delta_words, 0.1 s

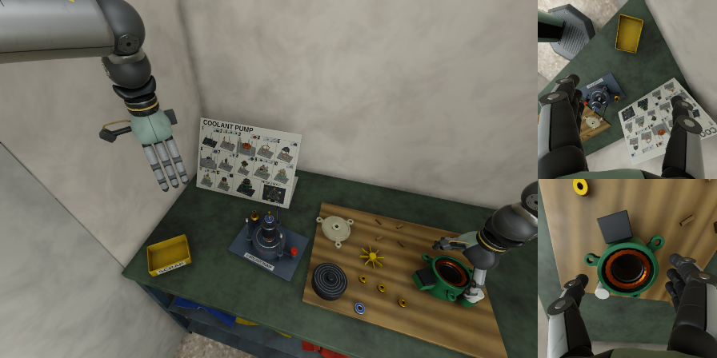R 525 655 295, 1 100 3, 4 -3 100, 116, tips 0 -68 145, 23 66 147, 0 66 147, -23 66 147. L -256 393 445, 0 100 -1, -51 0 86, 126, tips 0 76 145, 23 -74 147, 0 -74 147, -23 -74 147. Base. Head -1 45. Camera 1619, 0 71 70, 100 0 0

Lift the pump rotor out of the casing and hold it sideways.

R left 25 up 17 away 7 tipaway 0 close 11t500508500i500493500m500494500r500492500 L right 0 B500500500
